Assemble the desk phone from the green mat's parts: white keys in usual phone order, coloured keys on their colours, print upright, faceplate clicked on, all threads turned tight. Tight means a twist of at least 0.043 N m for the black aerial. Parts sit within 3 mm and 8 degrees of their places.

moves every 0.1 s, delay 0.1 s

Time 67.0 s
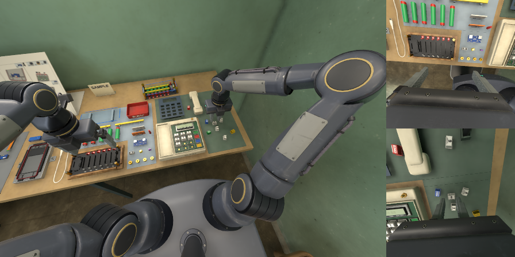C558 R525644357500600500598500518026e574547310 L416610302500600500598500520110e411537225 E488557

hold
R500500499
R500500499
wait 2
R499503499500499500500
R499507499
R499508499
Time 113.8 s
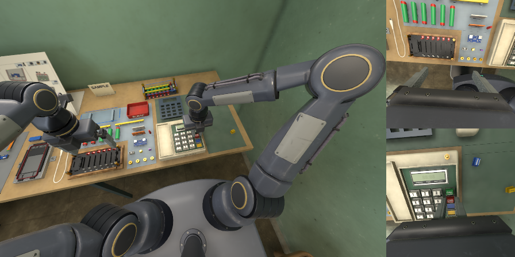C558 R502638335500600500596500528020e567544310 L416610302500600500598500520110e412537226 E488557

R518500533500455500500e517517514
R518500532500450500506e518519515
R517503531500448501500e517521516
R515507530501450501500e515521517
R514512527501457500500e512521517
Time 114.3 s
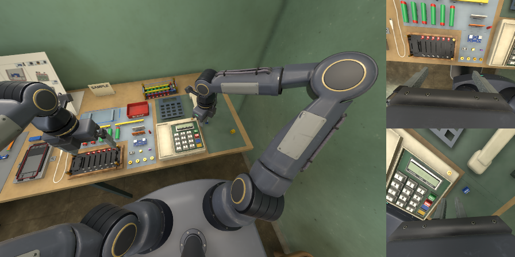C558 R511638351499600499543501590026e576553317 L416610302500600500598500520110e411536226 E488557

R512513521501467500500e509519514
R507513513501480500500
R503510506501491500500
R501505501
hold
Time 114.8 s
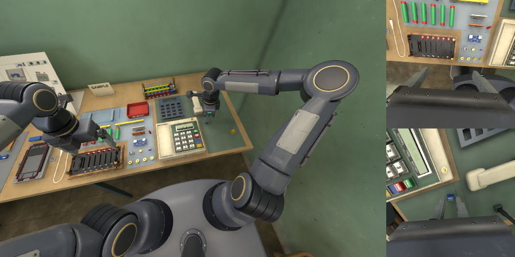C558 R515645359499600500502500600026e579560322 L416610302500600500598500520110e411537225 E488557

R501499499500500500500
hold
hold
R499504499
R499508499
R500509498500500499500
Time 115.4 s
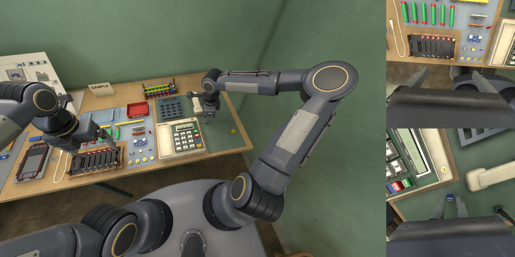C558 R515646360499600500502500600026e578560323 L416610302500600500598500520110e411537225 E488557

R500507499
R499505499
R500503499500500500489
hold
hold
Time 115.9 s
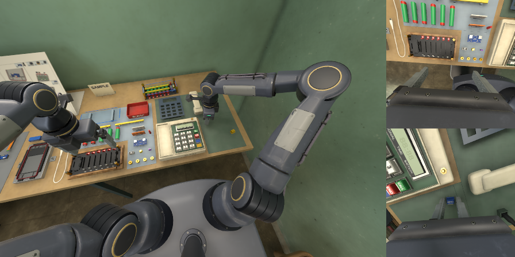C558 R514649359500600500502500600025e578561324 L416610302500600500598500520110e411537225 E488557

hold
R500498499
R499492497500503500500
R498485494500507500500
R495477485501520500500
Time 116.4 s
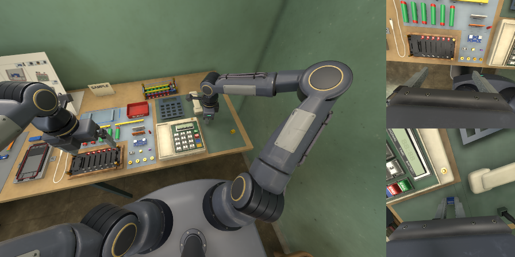C558 R514646358500600500507500600017e578559322 L416610302500600500598500520110e411537225 E488557

R491471475501535500500e494475478
R487473467500546500500
R486481463499551501500
R485490459500553500500
R485496457500551500500
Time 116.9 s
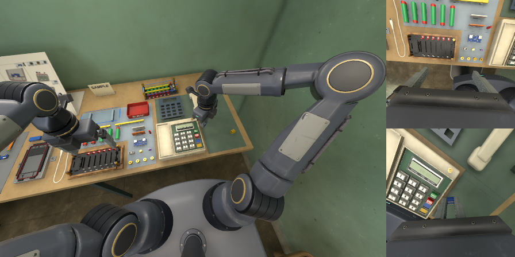C558 R508635342500600500576500565017e572545309 L416610302500600500598500520110e411537226 E488557

R486501462500541500500
R489503468499532501500
R493505480499519501500e496498499
R497507489500509500500
R499506496
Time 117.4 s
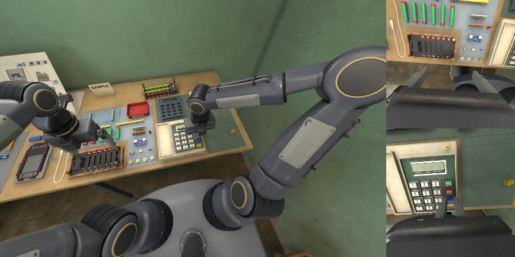C558 R503638328500600500598500522017e568541306 L416610302500600500598500520110e412537226 E488557

hold
hold
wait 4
R500502499
R500505499
R500506499
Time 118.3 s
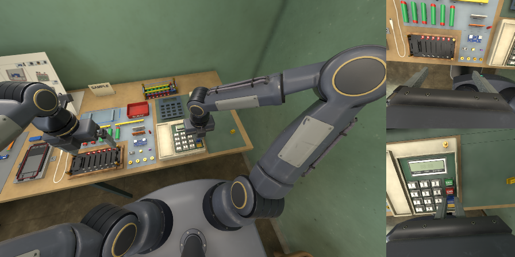C558 R503639328500600500598500522017e567542307 L416610302500600500598500520110e412537226 E488557

R500504499
R500503499
R501502499500500500503
hold
hold
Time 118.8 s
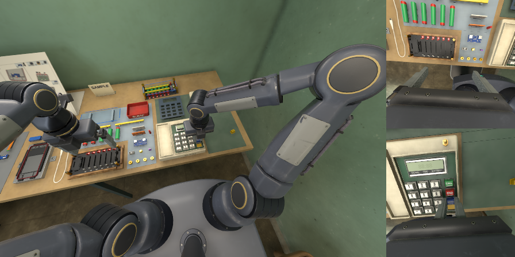C558 R503641328500600500598500522017e567542308 L416610302500600500598500520110e412537226 E488557

hold
hold
hold
R500491499
R503483501500499500500
R520483507500497500500
